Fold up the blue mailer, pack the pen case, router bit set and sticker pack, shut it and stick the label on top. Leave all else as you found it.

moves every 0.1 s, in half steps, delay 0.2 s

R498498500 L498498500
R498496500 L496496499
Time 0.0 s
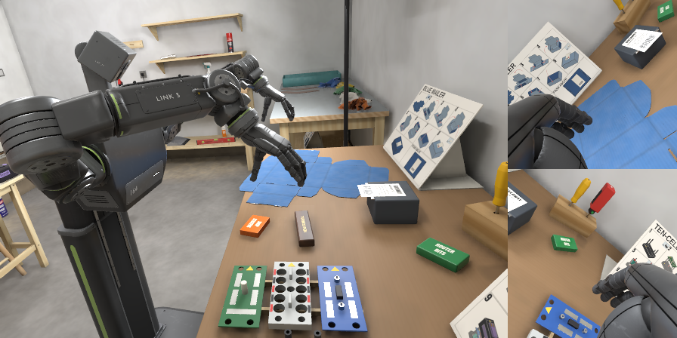C521 R503562399500600500596500473080t513490603i518589604m503590605r489590602l476588586e416521363 L512562525500600500404500527081t513510603i518411604m503410605r489410602l476412586e443538588

R498486500e502488500 L496486499e502486498
R496472499e502474500 L496472499e502472498
R496458499e502458500 L498458500e502456498
R496446499e502450500 L498446500e502446498
R498434500e502444502 L498434500e503438496
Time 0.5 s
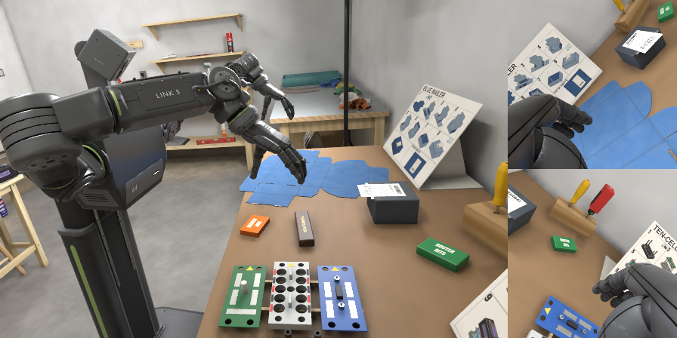C521 R503560399500600500596500473080t513490603i518589604m503590605r489590602l476588586e416519363 L512560525500600500404500527081t513510603i518411604m503410605r489410602l476412586e443536588

R498434500e502444502 L496434499e503438496
R498440500e502446502 L496438499e500442498
R496446497e502448500 L498444500e502446498
R496448497e502448500 L498446500e502446498
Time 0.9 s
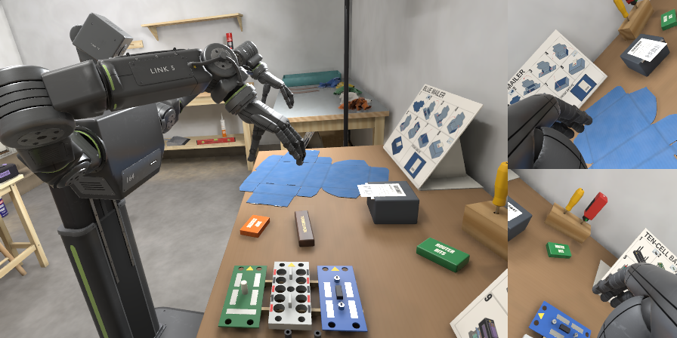C521 R503549399500600500596500473080t513490603i518589604m503590605r489590602l476588586e416509363 L512550525500600500404500527081t513510603i518411604m503410605r489410602l476412586e443526588

R496448499e502448500 L498448500e502446498
R498448500e502448500 L496448499e500446498
R498444500e502448502 L496446499e500446498
R498450500e502450500 L496448499e502448498
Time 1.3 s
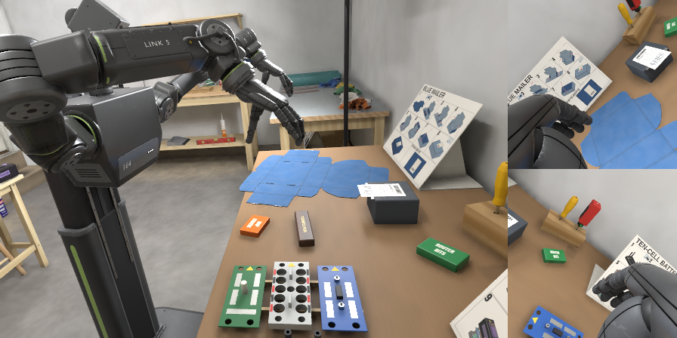C521 R503540399500600500596500473080t513490603i518589604m503590605r489590602l476588586e416500363 L512540525500600500404500527081t513510603i518411604m503410605r489410602l476412586e443517588

R496448499e502450500 L498446498e502446498
R496448499e502450500 L498446498e502446498
R498448498e502450500 L498448498e502446498
R498450500e502450500 L496452499e500448500
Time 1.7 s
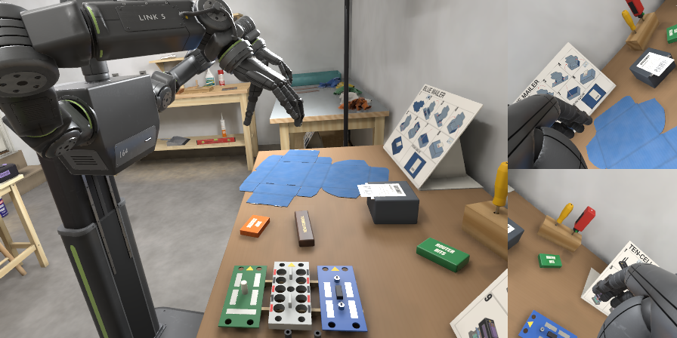C521 R503531399500600500596500473080t513490603i518589604m503590605r489590602l476588586e416491363 L512531525500600500404500527081t513510603i518411604m503410605r489410602l476412586e443508588

R498458500e502452498 L496458499e500452502
R496470499e502462498 L496470499e500464500
L498484500
hold
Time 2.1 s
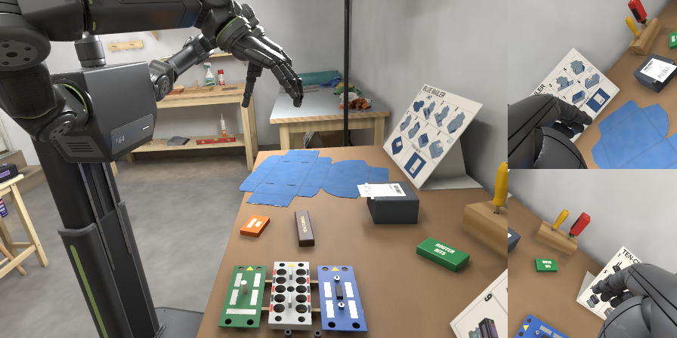C521 R503522399500600500596500473080t513490603i518589604m503590605r489590602l476588586e416482363 L512523525500600500404500527081t513510603i518411604m503410605r489410602l476412586e443499588

hold
hold
hold
hold
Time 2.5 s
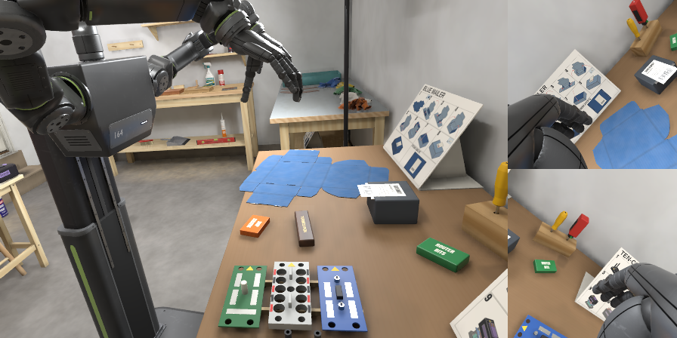C521 R503521399500600500596500473080t513490603i518589604m503590605r489590602l476588586e416480363 L512521525500600500404500527081t513510603i518411604m503410605r489410602l476412586e443497588

B500502501
L496498499 B499509502
B497519503
B496528505
B495536508
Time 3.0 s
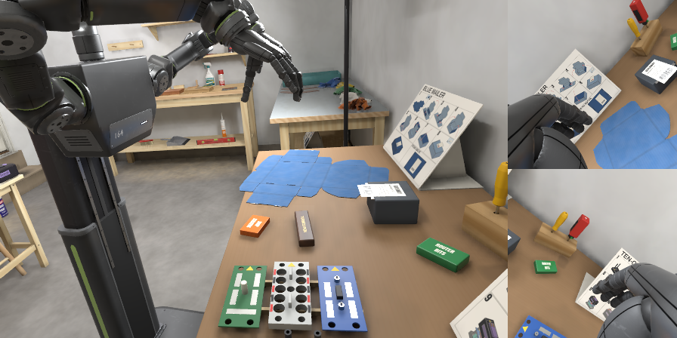C521 R503521400500600500596500473080t513490603i518589604m503590605r489590602l476588586e417480365 L512521526500600500404500527081t513510603i518411604m503410605r489410602l476412586e443497590

B494544510
B493551510
B492556511
R498498502 B492560512
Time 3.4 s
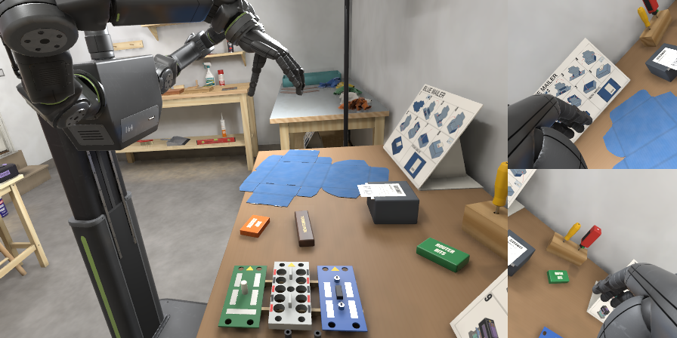C521 R507521417500600500597500475080t513490603i518589604m503590605r489590602l476588586e421479380 L513521544500600500403500525081t513510603i518411604m503410605r489410602l476412586e442497606

B492563513
B491564513
B491564513
B491563513
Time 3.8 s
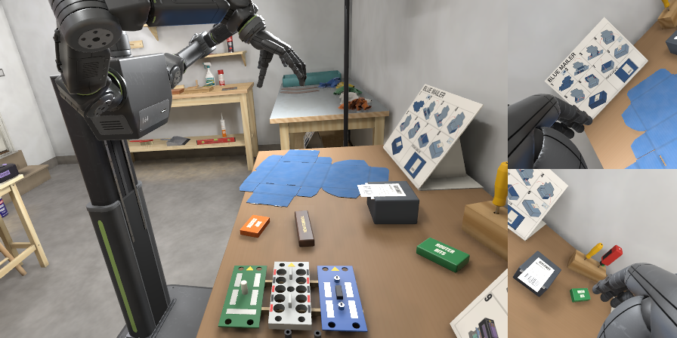C521 R512521447500600500598500478080t513490603i518589604m503590605r489590602l476588586e428480406 L514521573500600500402500521081t513510603i518411604m503410605r489410602l476412586e441497632

B492560513
B492556512
B493550510
B494543508
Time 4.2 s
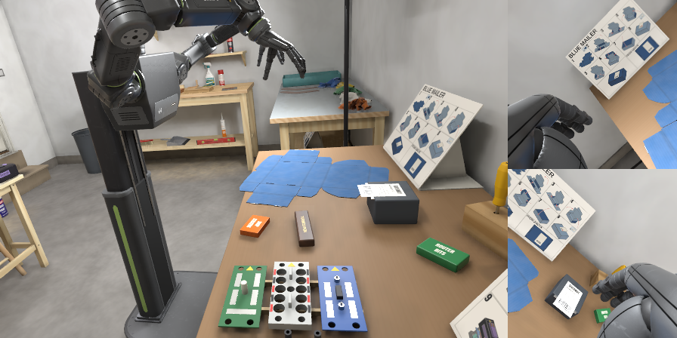C521 R516521479500600500598500482080t513490603i518589604m503590605r489590602l476588586e434480435 L513521606500600500402500518081t513510603i518411604m503410605r489410602l476412586e438497661

B495535507
B496527506
B498518504
B499508502
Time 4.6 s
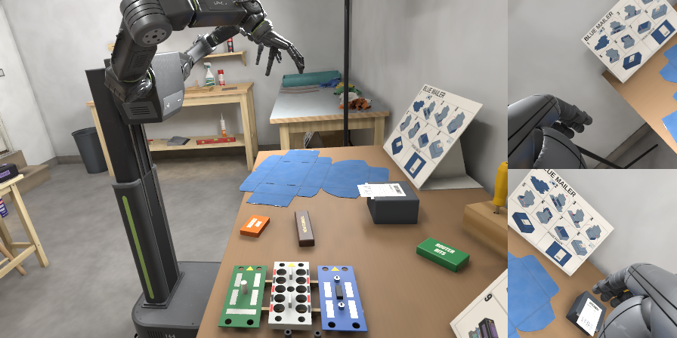C521 R519521502500600500599500485080t513490603i518589604m503590605r489590602l476588586e437480455 L512521628500600500401500515081t513510603i518411604m503410605r489410602l476412586e436496681

hold
hold
hold
hold
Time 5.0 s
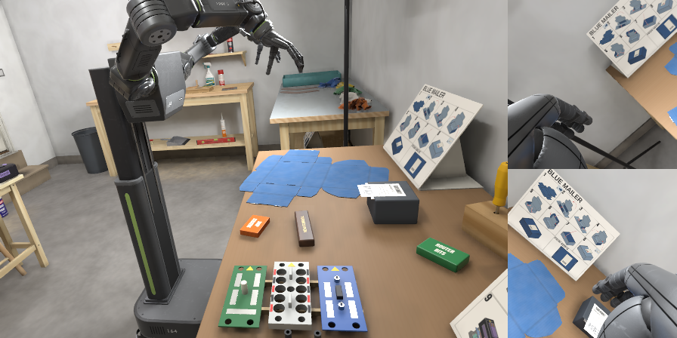C521 R519521507500600500599500486080t513490603i518589604m503590605r489590602l476588586e438480460 L512521634500600500401500514081t513510603i518411604m503410605r489410602l476412586e435496686

hold
hold
hold
hold
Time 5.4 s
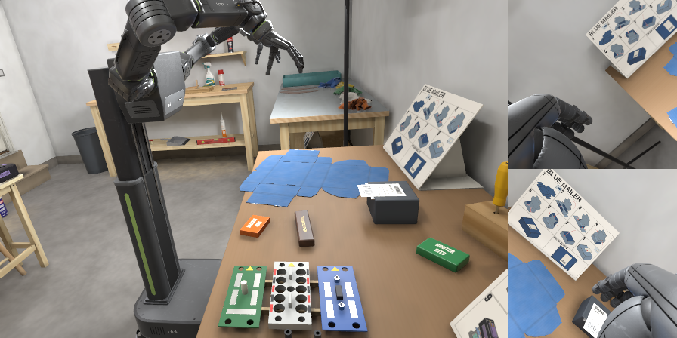C521 R519521507500600500599500485080t513490603i518589604m503590605r489590602l476588586e438480460 L512521633500600500401500514081t513510603i518411604m503410605r489410602l476412586e435497686

E499500
E486506
E459519
E429532
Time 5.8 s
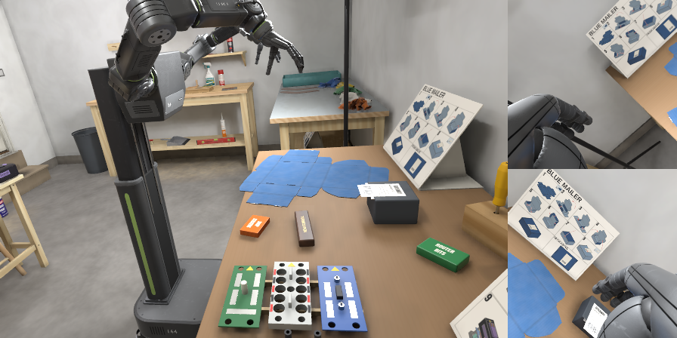C521 R519521507500600500599500485080t513490603i518589604m503590605r489590602l476588586e438480460 L512521633500600500401500514081t513510603i518411604m503410605r489410602l476412586e435497686

E411540
E416538
E441526
hold
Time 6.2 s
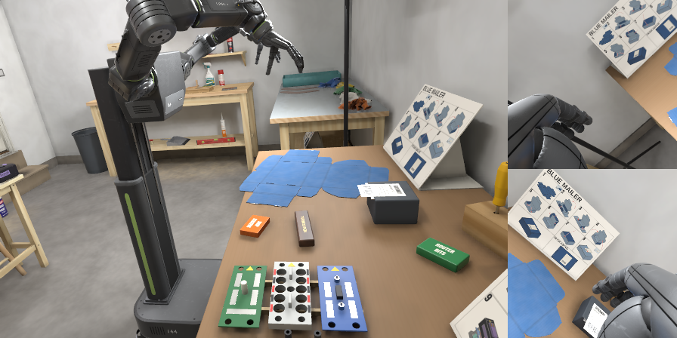C521 R519521507500600500599500485080t513490603i518589604m503590605r489590602l476588586e438480460 L512521633500600500401500514081t513510603i518411604m503410605r489410602l476412586e435497686

hold
hold
hold
hold
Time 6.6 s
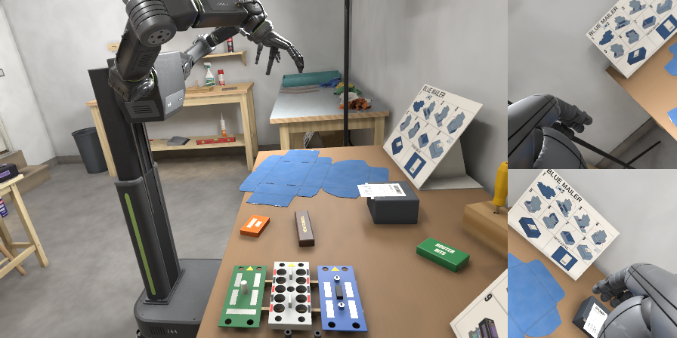C521 R519521507500600500599500485080t513490603i518589604m503590605r489590602l476588586e438480460 L512521633500600500401500514081t513510603i518411604m503410605r489410602l476412586e435497686

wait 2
Rt512507502i500505498m500502500
Rt538530498i502515492m500512498r499506498l499501499
Rt550556484i503522487m500523493r498514494l497503498
Rt535573467i504524481m500531485r497525485l494509493
Rt502570461r497520487l492514488
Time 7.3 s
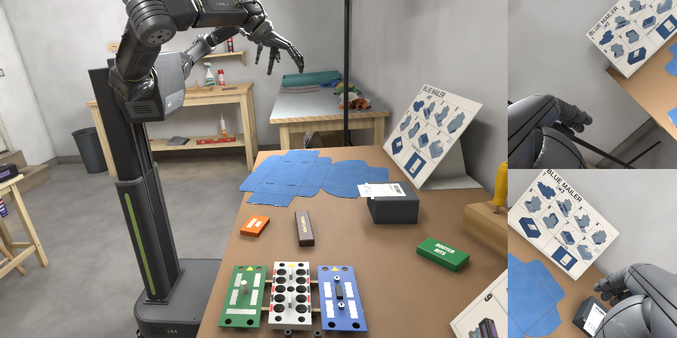C521 R519521507500600500599500485080t528498605i518594602m503593605r489591602l476588586e438480460 L512521633500600500401500514081t513510603i518411604m503410605r489410602l476412586e435497686

Rt483546473m500512491r498514490l493513487
Rm500507493r499509492
Rt489507498i501504496
Rt495503499
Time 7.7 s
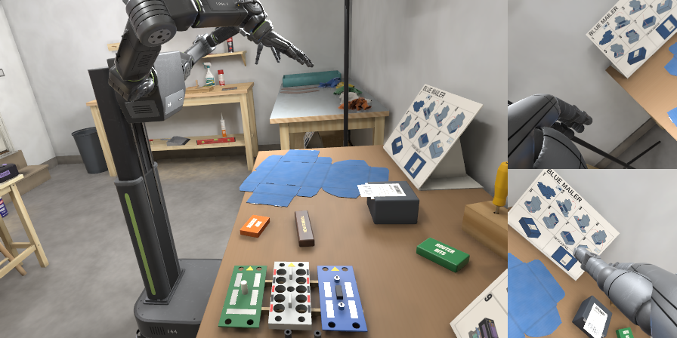C521 R519521507500600500599500485027t558580565i522616587m503624591r486616587l469598578e438480460 L512521633500600500401500514081t513510603i518411604m503410605r489410602l476412586e435497686

Ri500501499 L498500498
Ri500501499 L501506494500504500500
L504518487500510500500
L507530479500516500500e516512498
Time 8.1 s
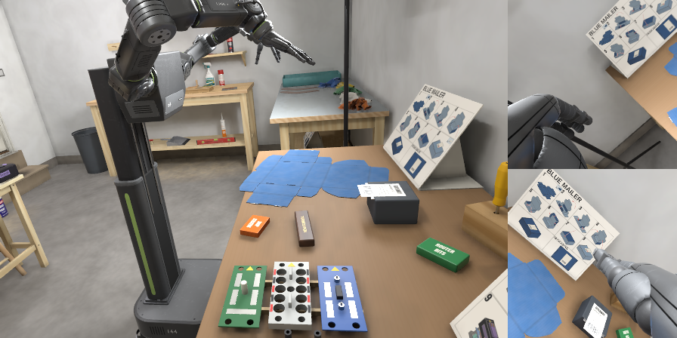C521 R519521507500600500599500485024t547587563i522619584m503628586r486622582l467601575e438480460 L512521633500600500401500514081t513510603i518411604m503410605r489410602l476412586e435497686

Rt501500500i500501499 L510542472502522502500e524518496
L511552468500528502500e526524496
L513562464500532500500e528530496
Ri500501499 L512572460498536498500e524534498
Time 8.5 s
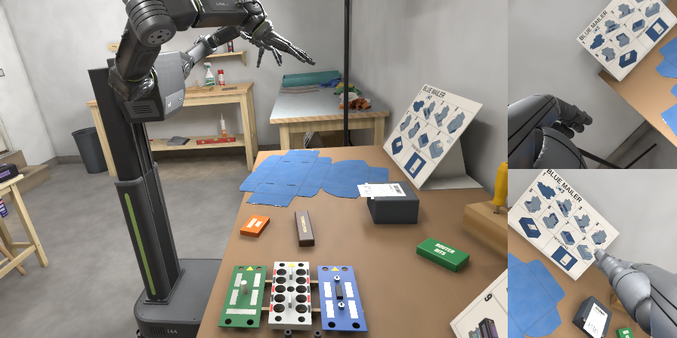C521 R519521507500600500599500485024t547587563i522619583m503628586r486622582l467601575e438479460 L513526630499600501403499522081t513510603i518411604m503410605r489410602l476412586e437498686

Rt499501500 L510580456496538499500e528538496
L506586457495540497500e524540496
Rt501500500i500500499 L502590457493540495500e522548497
Rt501500500 L498592460491538493500e516554500
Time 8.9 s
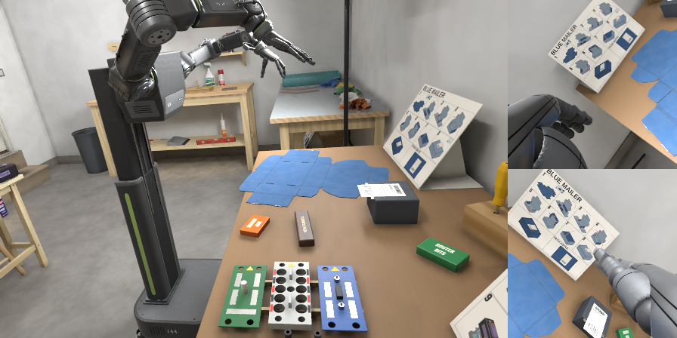C521 R519521507500600500599500485025t548587563i522620582m503628586r486622582l467601574e438479460 L516538623499600501409499542081t513510603i518411604m503410605r489410602l476412586e442504685

L494592462491536493500e512552500
Ri500499500 L489590467491532491500e508550501
Rt499501500e502500502 L486586472491528491500e502550502
Ri500499500 L485580478491526491500e496548501
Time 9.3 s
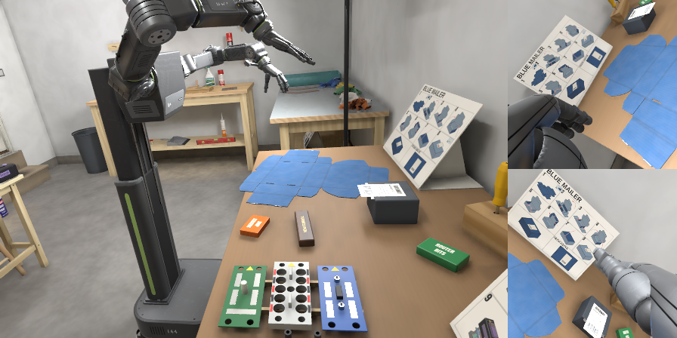C521 R519521507500600500599500485024t548587562i522619584m503628586r486622582l467601574e438479460 L516554616501600497422503562081t513510603i518411604m503410605r489410602l476412586e445512685

Ri500504495l499502498 L483574482491522491500e492542503
Rt499500500 L482564489492518489500e490540501
L482554491493514491500e492532501
Rl500502498 L483544494495512493500e488526504
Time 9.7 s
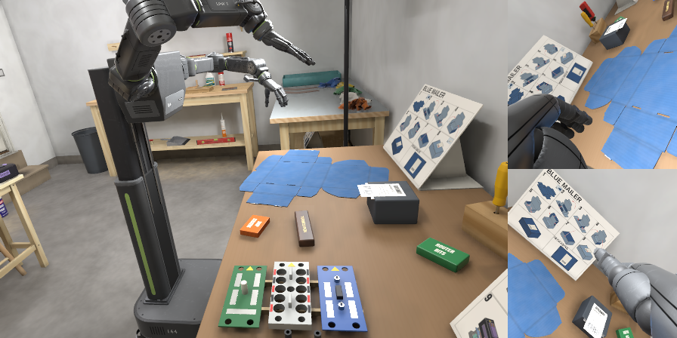C521 R519521507500600500599500485022t547587562i522616587m503628586r486622582l467602574e438479460 L515569612505599491433510574081t513510603i518411604m503410605r489410602l476412586e444520685

L487534496497508494500e494520501
Rl500501498 L490524498497506494500
Ri501500500
L496504499
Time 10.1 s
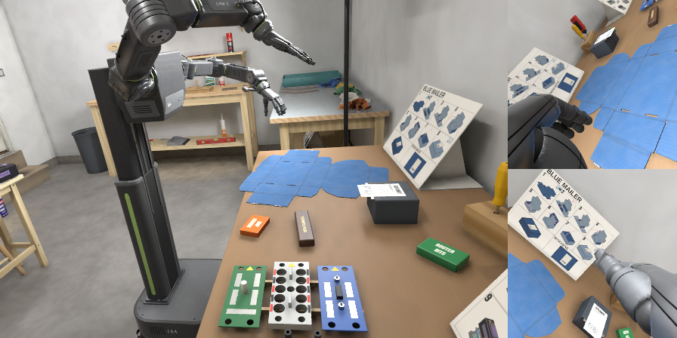C521 R519521507500600500599500485023t547587562i522618584m503628586r486622582l466604571e438479460 L512577610509599487440516578081t513510603i518411604m503410605r489410602l476412586e442525686

Rl500501499
Ri500500499l500501499
hold
Ri500500499l500501498
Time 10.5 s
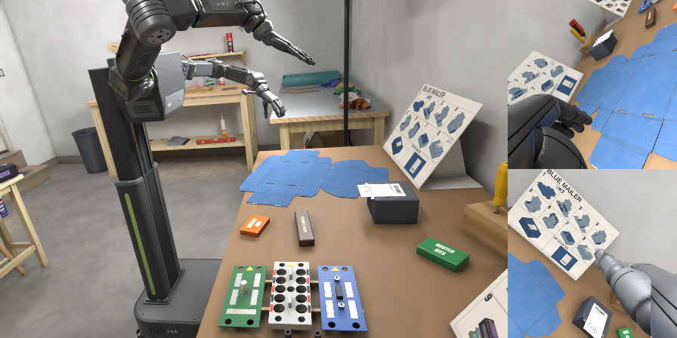C521 R519521507500600500599500485023t547587562i523617585m503628586r486622582l467603572e438479460 L512579610510598486441518579081t513510603i518411604m503410605r489410602l476412586e442526686

Ri500504495
hold
Rl499501499 L496498499
hold
L496498499
Rl500501498
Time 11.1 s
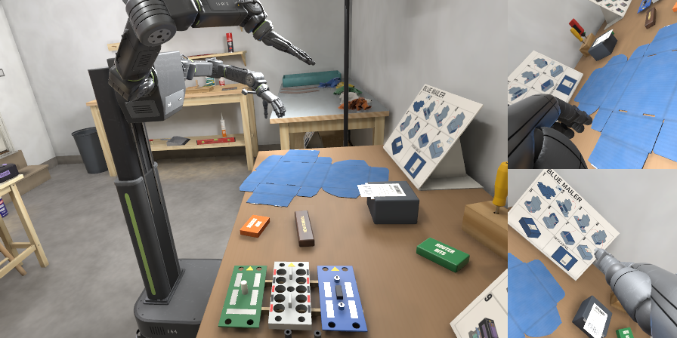C521 R519521507500600500599500485023t547587562i522618585m503628586r486622582l467603572e438479460 L512579610510598486441518579081t513510603i518411604m503410605r489410602l476412586e442526686

hold
hold
R483540511500494498500l500501499 L507500495491492509500t500496501i500504501m500504500r500505500l500503502
R469580521501488496500l500501499 L519502491480484517500t500490501i500510501m500510500r500510500l500507504
R458612529501482494500 L527502490473478524500t500495501i500502500m500501500r500506500l500504502
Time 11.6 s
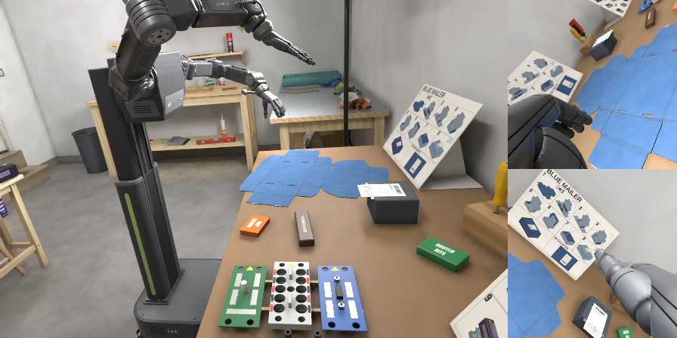C521 R519521507500600500599500485023t547587562i522618585m503628586r486622582l467603572e438479460 L511579610510598486441518579081t513510603i518411604m503410605r489410602l476412586e442526686

R456618529501480494500l500501498e500542476 L528504488471478525500t500482502i500508501m500506500r500506500l500505502
R454618529501480494500 L529502490469478525500t500497500i500503500
R452618532501480494500 L529504490469478525500i500504500
R452616532501482494500l500501499 L527504490470476527500t500500499i500501500
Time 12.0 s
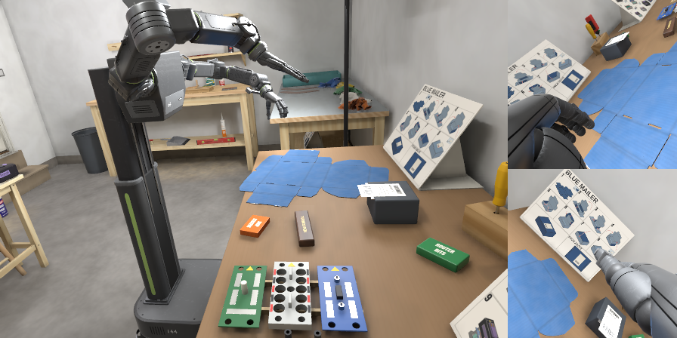C521 R514537511503600500600497494023t547587562i522618585m503628586r486622582l467604571e438485456 L515580608500596473431520569072t513501605i518418605m503416605r490418602l477419590e445528685

R454618531501482496500e521554493 L526506488472478527500t501482499i500509500m500505500l500498499
R456618531501482496500e523558494 L527506490472478527500t500497500i500502500m500502500
R456618531501480496500l499501499e523568494 L527506490471478525500t500506500i500498500
R454618531501480494500e524574496 L527506490471476525500m500498500
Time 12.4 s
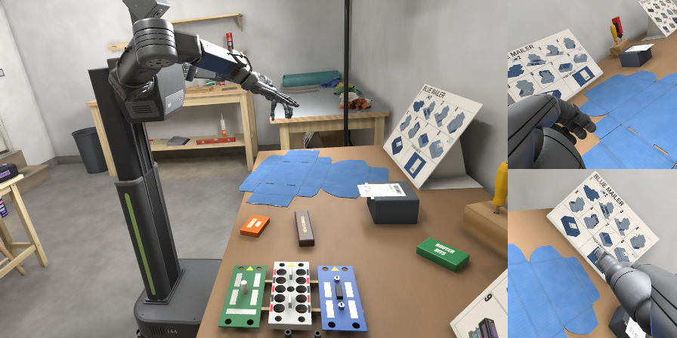C521 R506558516507600501600493506023t547587562i522618584m503628586r486622582l467604571e440494453 L520580606490589455419519556058t513493605i518424606m503422605r490421602l477423591e448531683

R454618529503480493500e523582503 L526506488471476525500m500499500
R454618531503482493500e523580505 L526504488469476525500
R458616531501482494500 L526506488469478525500
R470610529501484492500i500502497 L525506490472478527500
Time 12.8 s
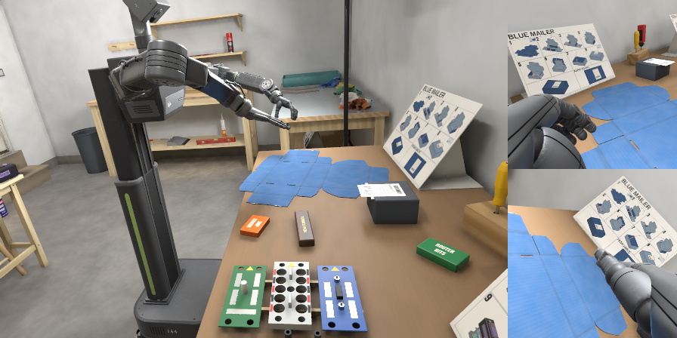C521 R499579522510599502598490518023t547587562i522618584m503628586r486622582l466604570e444506453 L525581604484577439410514541064t513499605i518422606m503422605r490421602l478424591e450534680

R486600526503488491500 L525508488472478527500l499497499
R506590523503494491500e522574527 L525508488472476527500
R521580521503498491500e523564531 L524508486469476525500
R531576520502500490500e524562537 L525506488469476525500
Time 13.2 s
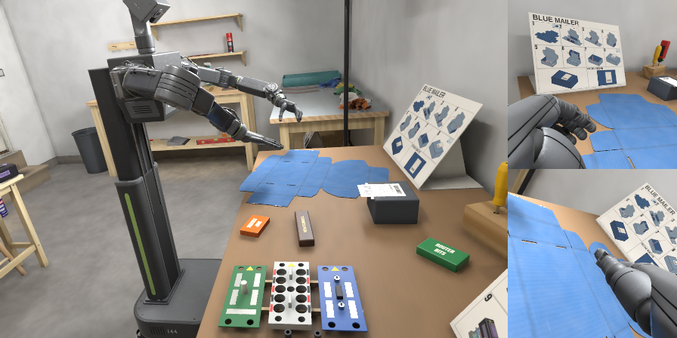C521 R494599527514599504595486527023t547587562i522618584m503628586r486622582l466604570e447522455 L530582601482562424404505526065t513499605i518422606m503422605r490421602l477423591e453539677

R535574519502500490500 L525508488471478525500
R535574519502500490500 L525506488472478527500
R533568517502500490500 L524506486472478527500
R522546511 L524506486472476527500e505538477
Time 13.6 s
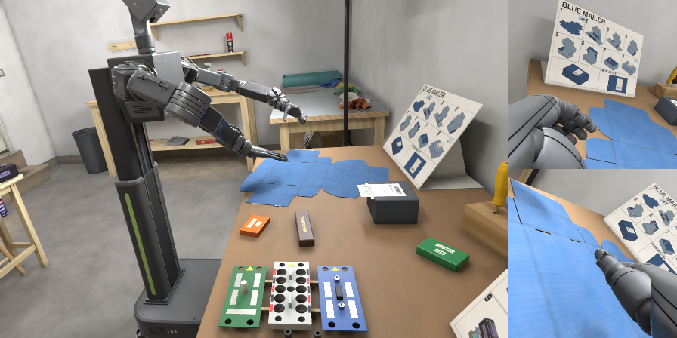C521 R498613531519598505594481528023t547587562i522618584m503628586r486622582l466604570e451533461 L535583599485544411401493513065t513499605i518422606m503422605r490421602l477421590e454543674

R511522504 L522508487471476525500e500542476
R504504499502502498500 L522506487469476525500e500540476
L522506487469476525500e500538474
L522508485470476527500e502538473
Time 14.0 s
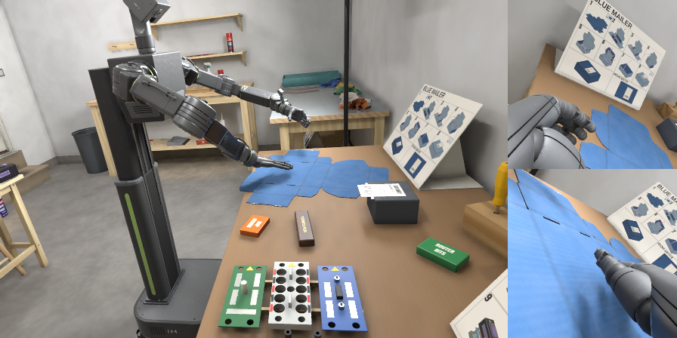C521 R503622534523597506593477528023t547587562i522618584m503628586r486622582l466604570e452541465 L540584597492526404402478502065t513499605i518422606m503422605r490421602l477421590e455549671

L520506485473478524500e502536473
L515504490482486517500e501524482
L505500495491492507500e502512490
L500498498
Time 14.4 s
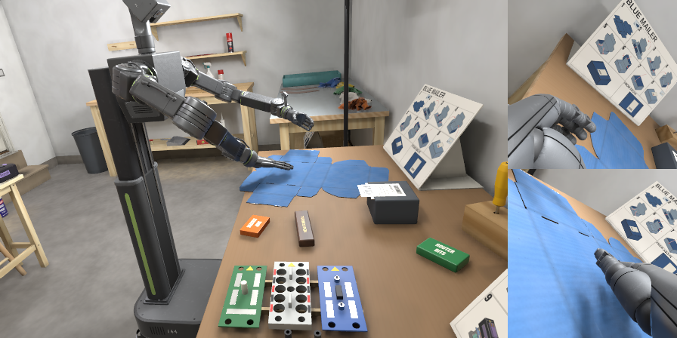C521 R503622534523597507593476527023t547587562i522618584m503628586r486622582l466604570e452542465 L545585594503508400407463494065t513499605i518422606m503422605r490421602l477421590e455555667

hold
Ri501500500 L498498498500500500500
Ri501500500
Ri500500499 L498498498
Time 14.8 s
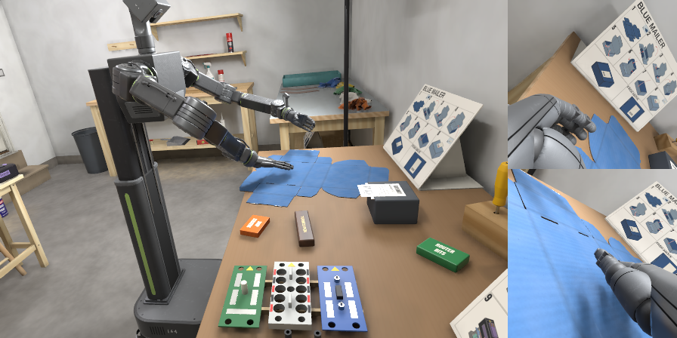C521 R503622534523597507593476527023t547587562i522618584m503628586r486622582l466604570e452542465 L546585594507504400409459492065t513499605i518422606m503422605r490421602l477421590e455557666

hold
R496498499i500500499
Ri500504495
R498498498
hold
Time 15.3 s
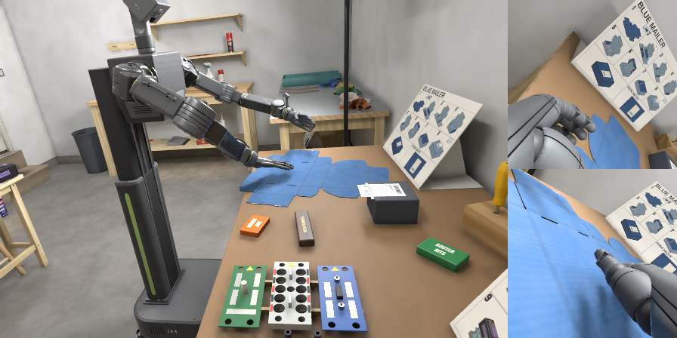C521 R503622534523597507593476527022t547587562i522616587m503628586r486622582l466604570e452542465 L546585594507504400409459493065t513499605i518422606m503422605r490421602l477421590e455557666

hold
R498500500
R498506500
R498510500
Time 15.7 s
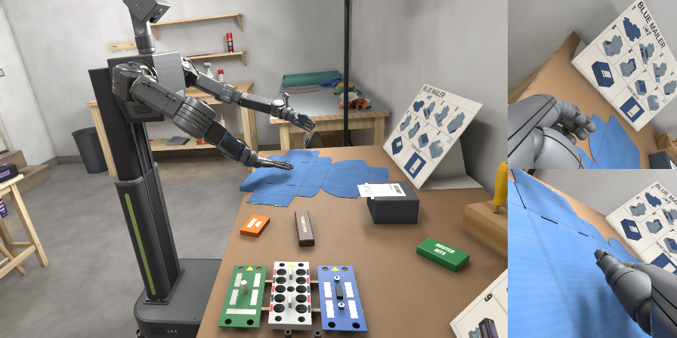C521 R503622534523597507593476527023t547587562i522618584m503628586r486622582l466604570e452542465 L546585594507504400409459493065t513499605i518422606m503422605r490421602l477421590e455557666

R498512498
R498512498
R498512498e503506508
R498514500i500499500e505504509
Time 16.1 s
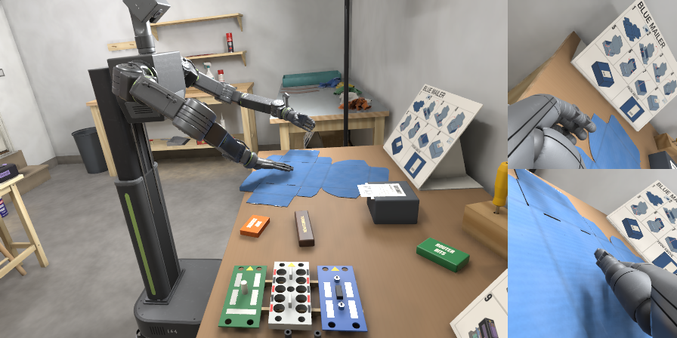C521 R503624534523597507593476527023t547587562i522618584m503628586r486622582l466604570e452543466 L546585594507504400409459493065t513499605i518422606m503422605r490421602l477421590e455557666

R498514500
R498514498
R498512498i501504495
R498512498i501505494
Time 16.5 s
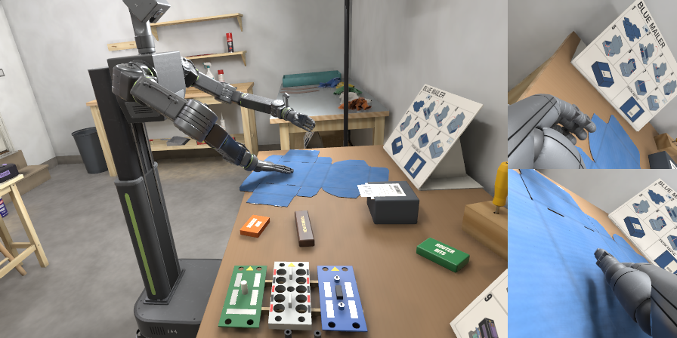C521 R503627534523597507593476527022t547587562i522616587m503628586r486622582l466604570e452544467 L546585594507504400409459493065t513499605i518422606m503422605r490421602l477421590e455557666

R498514498i501504495
R498516498i501503496
R498516500i500502496m501499501
R500496500i500498501m501499502r500500499
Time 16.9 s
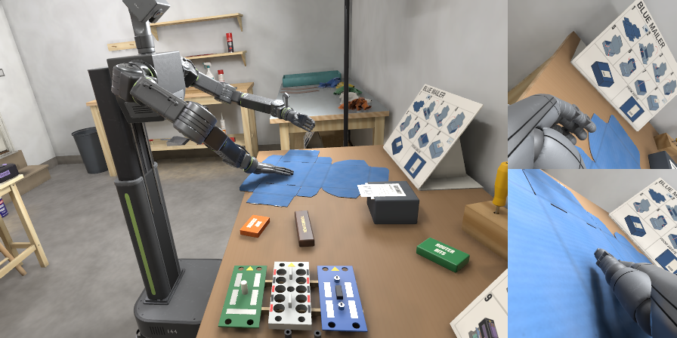C521 R503629534524597507593475527025t547587562i522620583m503630584r486622582l466604570e452546467 L546585594507504400409459493065t513499605i518422606m503422605r490421602l477421590e455557666

Ri500500498m501499502
Ri501498501m501498503r500499502
Ri501502496
Ri501502496
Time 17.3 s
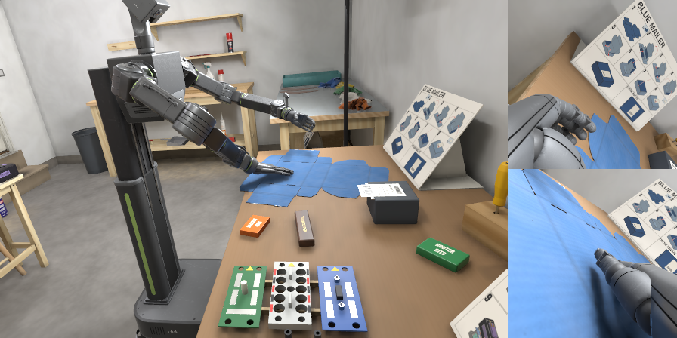C521 R503628534524597507593475527025t547587562i522620583m504630585r486622581l466604570e451546467 L546585594506504400409459493065t513499605i518422606m503422605r490421602l477421590e455557665

Ri501502495m500499501r499500500
R498504498i501502495r500501498 L498502498
R496510499i500501498m499498501r500501498 L502508500
R494518499i499499501m499499501 L506516499
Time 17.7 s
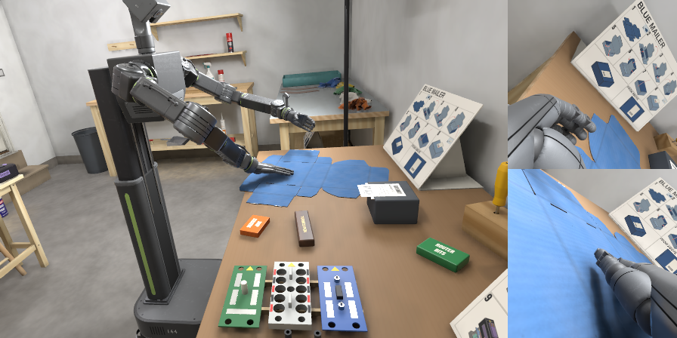C521 R503628534523597507593476527026t547587562i523621581m504630585r485622582l466604570e452546467 L546585594507504400409459493065t513499605i518422606m503422605r490421602l477421590e455557666

R492526499498500502500i499499502m499497503r500500499 L508520499
R484528500498496502500i500499502m500498503r500499501 L508522499
R466524505499488504500i500498504r500498502 L510522499
R449520512499480506500i500496506m501495506e493502493 L510524499
